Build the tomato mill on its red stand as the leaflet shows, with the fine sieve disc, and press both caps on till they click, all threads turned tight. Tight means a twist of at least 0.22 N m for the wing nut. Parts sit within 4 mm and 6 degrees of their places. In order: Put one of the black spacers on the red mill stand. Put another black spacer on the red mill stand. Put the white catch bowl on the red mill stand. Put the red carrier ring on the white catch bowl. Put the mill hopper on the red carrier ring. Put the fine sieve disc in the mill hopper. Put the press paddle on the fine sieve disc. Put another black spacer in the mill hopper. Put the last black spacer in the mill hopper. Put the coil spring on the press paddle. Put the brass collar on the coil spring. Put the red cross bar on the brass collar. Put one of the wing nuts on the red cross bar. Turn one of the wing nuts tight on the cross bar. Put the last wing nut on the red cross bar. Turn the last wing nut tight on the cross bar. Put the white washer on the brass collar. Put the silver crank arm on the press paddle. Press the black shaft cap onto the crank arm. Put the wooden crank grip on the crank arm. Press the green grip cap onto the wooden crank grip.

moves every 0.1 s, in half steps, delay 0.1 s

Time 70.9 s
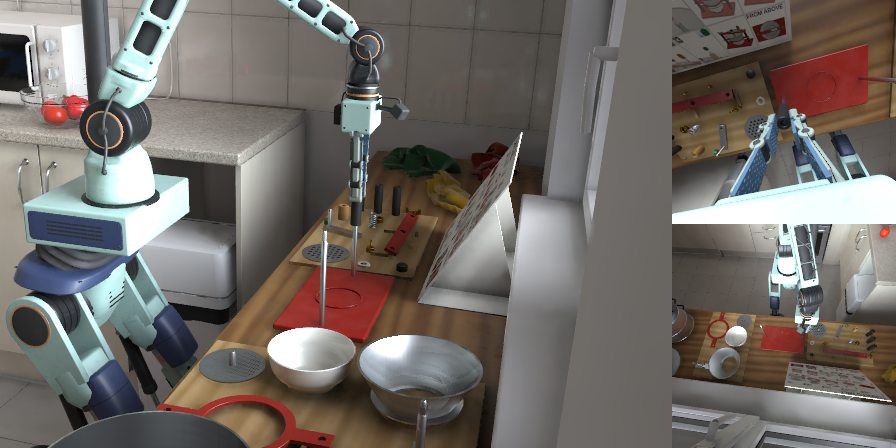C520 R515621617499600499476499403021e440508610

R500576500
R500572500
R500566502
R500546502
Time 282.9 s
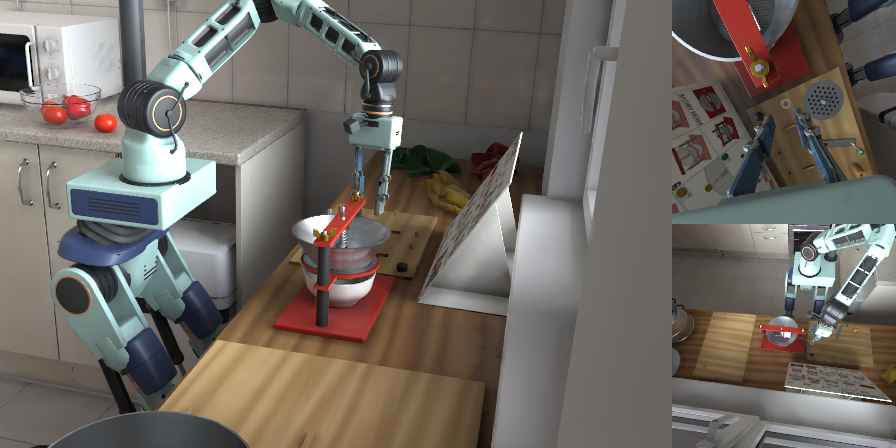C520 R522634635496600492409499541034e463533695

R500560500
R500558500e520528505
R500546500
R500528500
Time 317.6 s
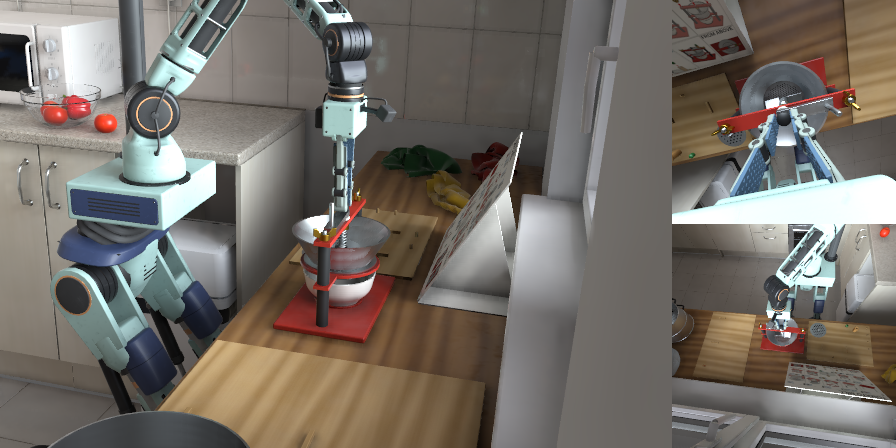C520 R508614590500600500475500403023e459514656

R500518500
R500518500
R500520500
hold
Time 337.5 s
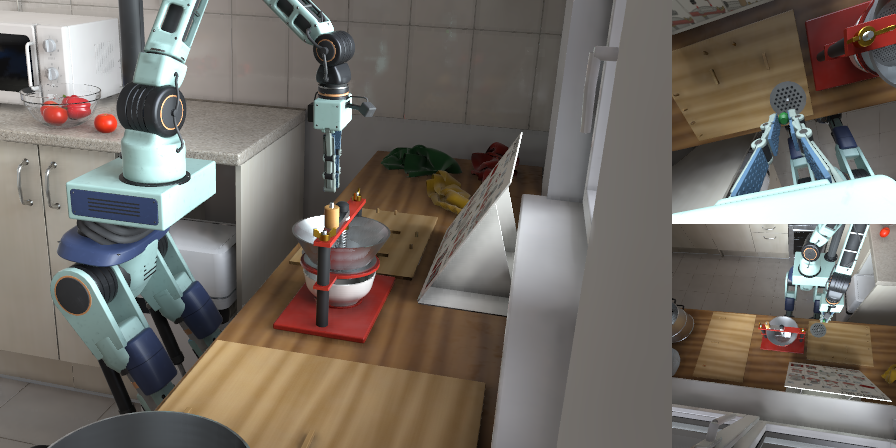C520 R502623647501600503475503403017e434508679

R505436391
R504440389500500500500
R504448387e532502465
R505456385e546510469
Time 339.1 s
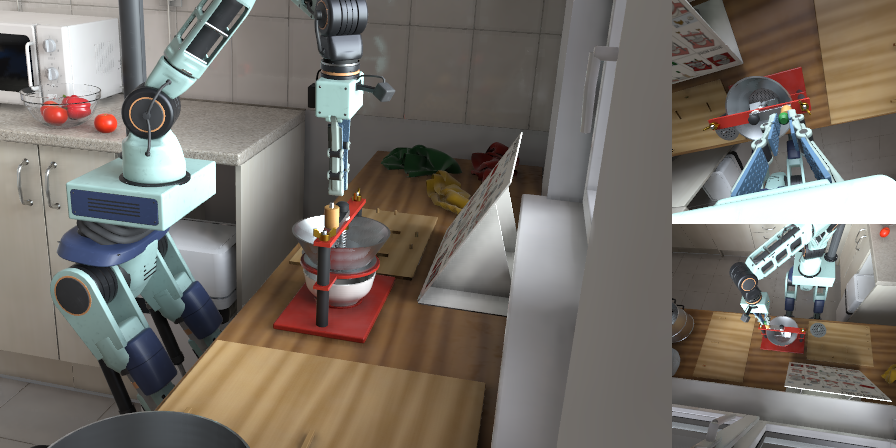C520 R506601571502600506476506403017e463517643

hold
hold
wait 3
R488510501
R480518501
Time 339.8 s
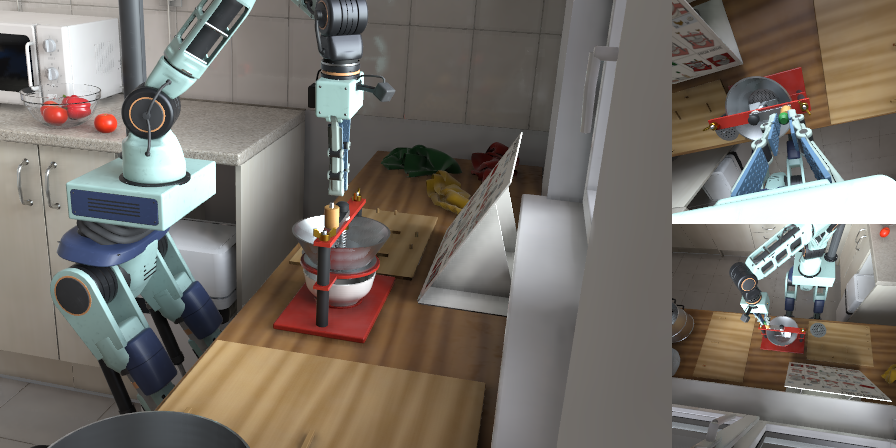C520 R505601571502600506476506403017e463517643

R486518502
R496518501
R500516500
R500514500
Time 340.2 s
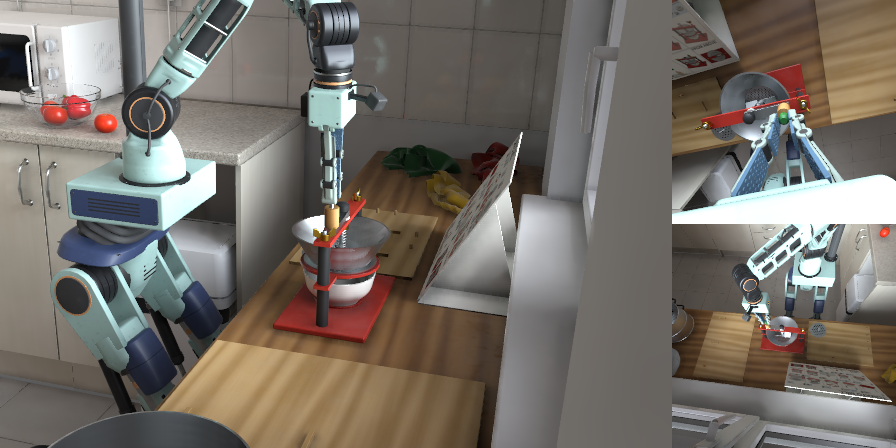C520 R503605571502600506476506403017e462516643

R501512502
R501510502
R501510502
R501514502
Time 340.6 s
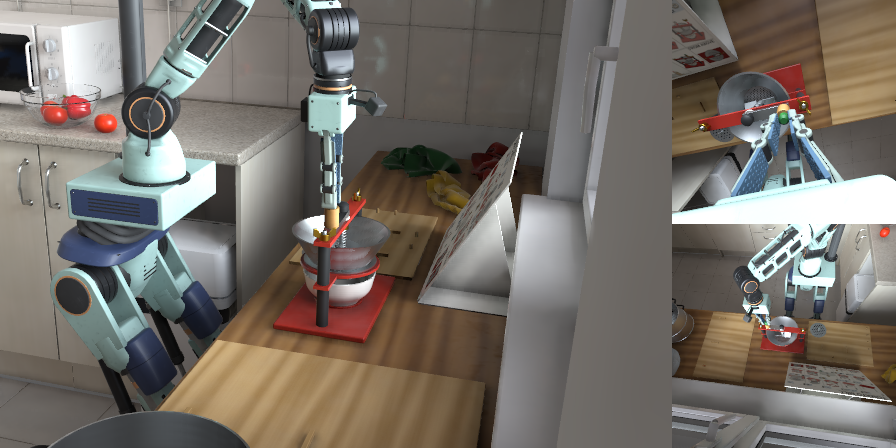C520 R503607571502600506476506403017e463516643

R501518502
R501520502
hold
hold
R501514502
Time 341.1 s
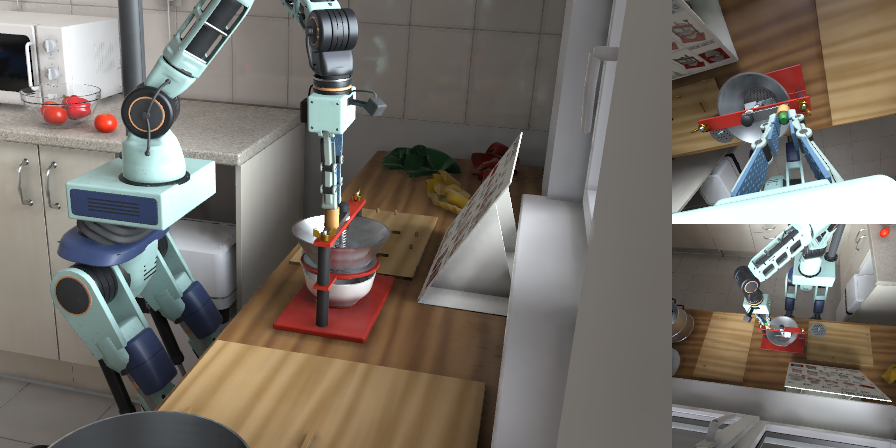C520 R503607571502600506476506403017e463516643

R500506500
R500500500
R500494500
hold
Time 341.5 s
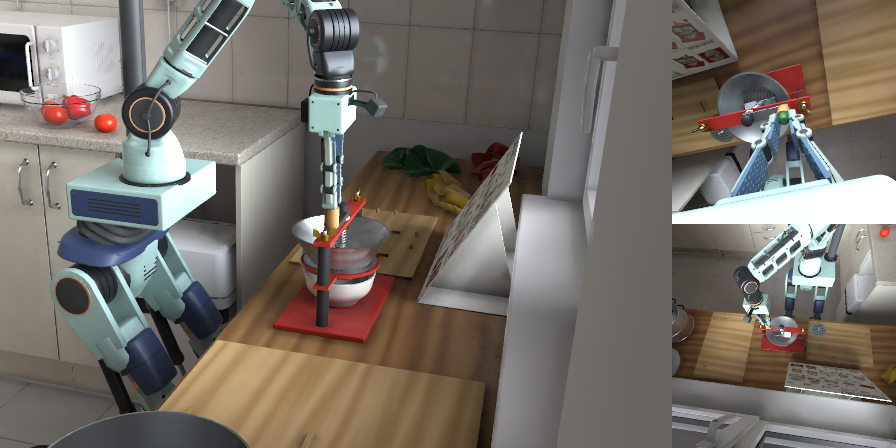C520 R503607571502600506476506403017e463516643

hold
hold
R500498500502500499533
R498496501
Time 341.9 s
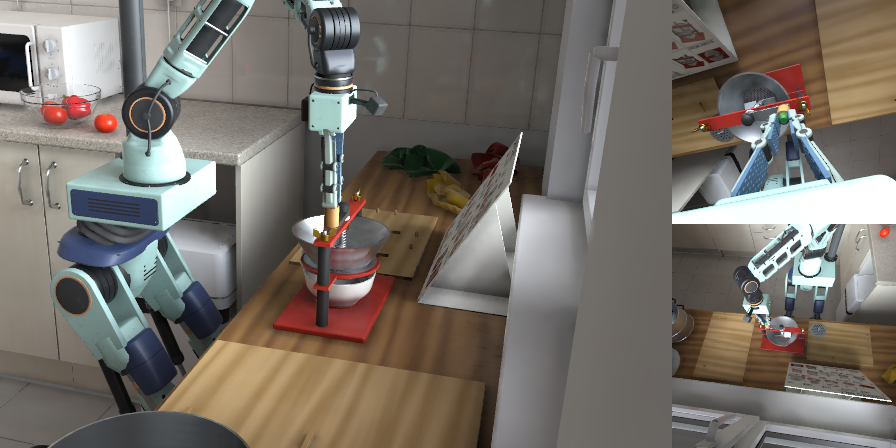C520 R503607571501600506476506403017e463516643

hold
hold
hold
hold
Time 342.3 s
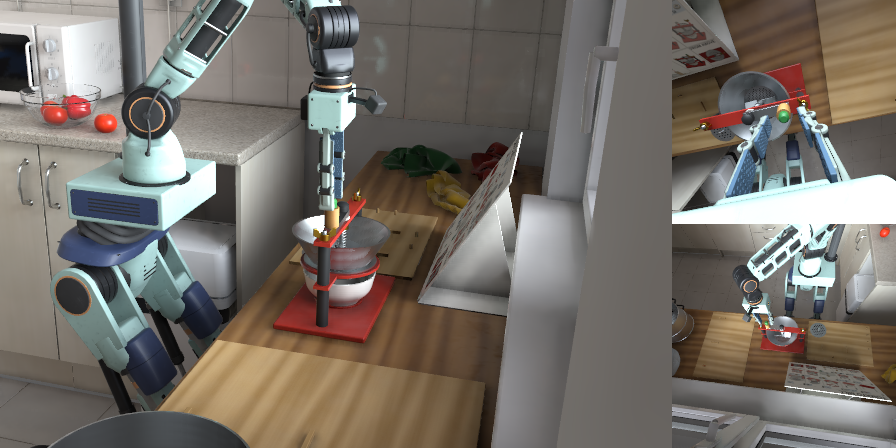C520 R503606571502600506476507403050e462516643

R500488500
R499466498e497496505
R491446504498500501500
R479436516
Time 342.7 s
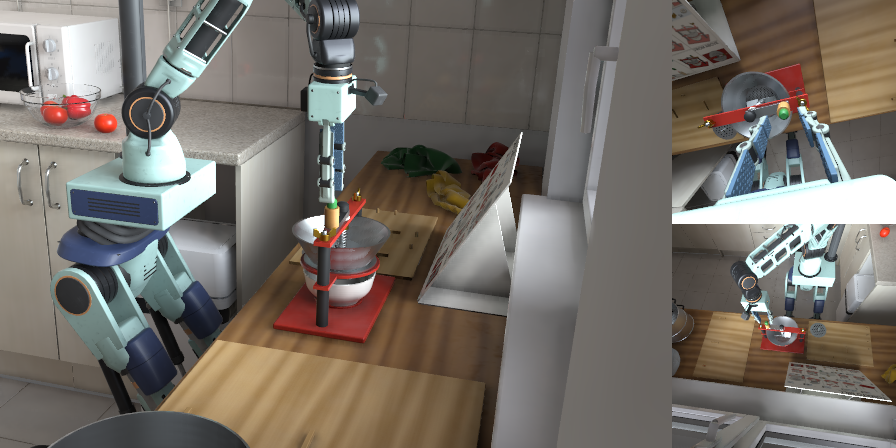C520 R502601571502600506475506403050e462516643

R462432530496500501500
R446438545494500502500
R441448553e404456537
R446458545497500503500
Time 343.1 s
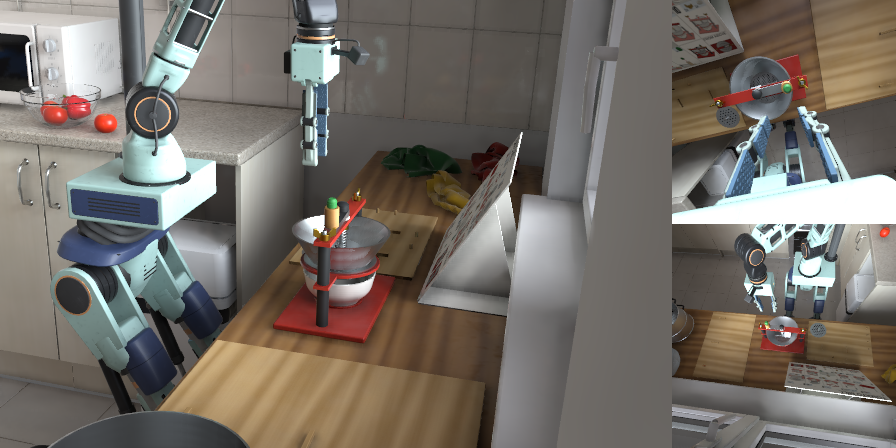C520 R493587579501600502476503403050e448507649

R462472530
R478484518
R488492509501502502500
R495496505
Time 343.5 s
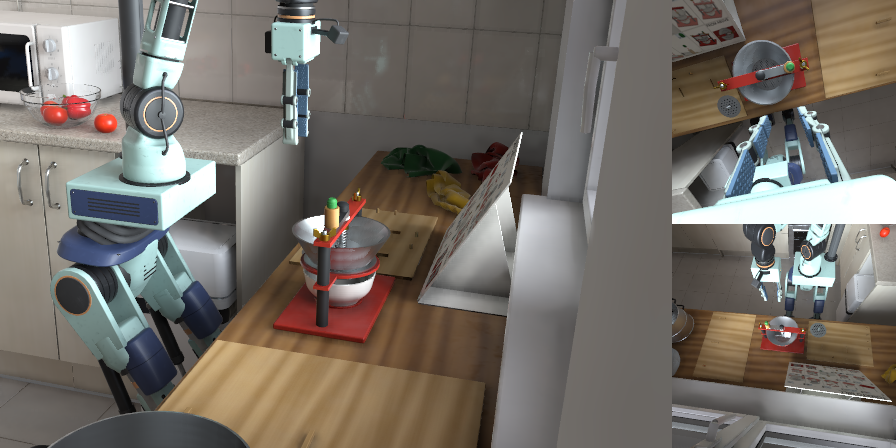C520 R486581584500600501476501403050e431501652

R497498505
hold
hold
hold
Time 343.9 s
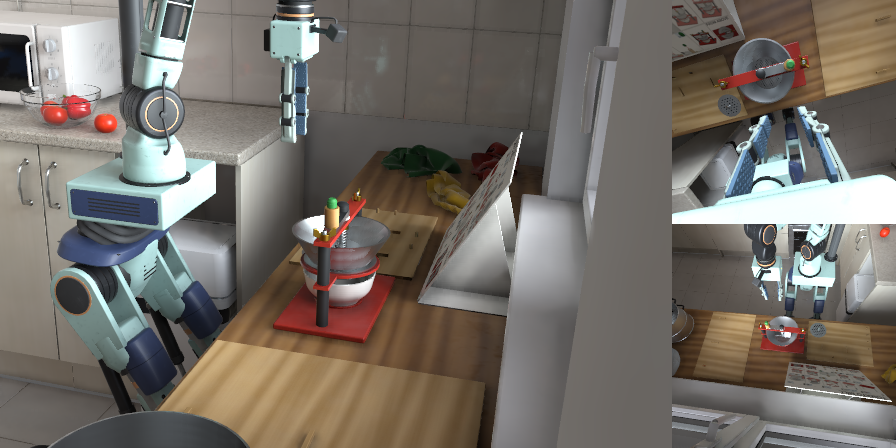C520 R485581585500600501475501403050e429501652

hold
hold
hold
hold
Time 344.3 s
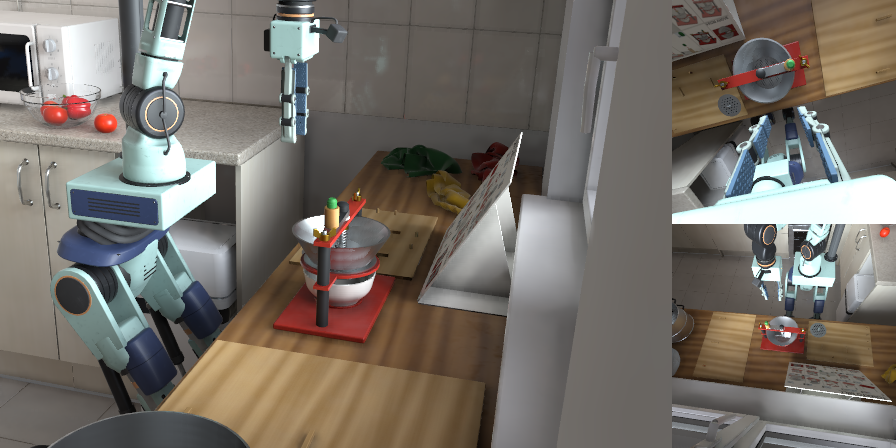C520 R485581585500600501475501403050e430501652

hold
hold
hold
hold
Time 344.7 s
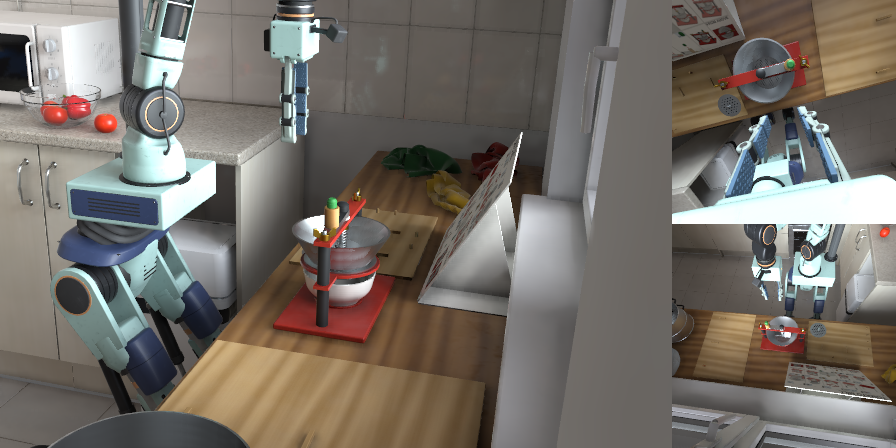C520 R485581585500600501475501403050e430501652

done
